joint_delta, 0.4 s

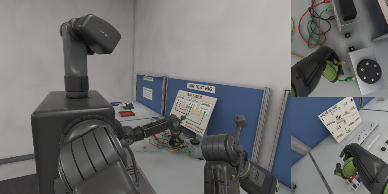R joints 24 39 -7 135 26 -102 108, 476 -267 222, 57 50 -66, 50 -84 -21, 12, tips 17 28 107, 17 66 108, 6 43 74, -10 40 66, -22 39 60. L joints 44 11 -19 69 12 -93 120, 635 206 30, 42 -49 -76, 7 -82 57, 2, tips 17 -34 107, 19 -57 108, 6 -45 63, -10 -43 56, -22 -42 51. Torso joints 471. Base. Camera 10 -482 535, 43 88 -18, 90 -43 4

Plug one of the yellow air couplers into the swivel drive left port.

R501500499500500500500501t499499500i500500500m500500500r500500500l500500500 L528493496450502519495498t501494498i501506497m500500500r500500500l501501500
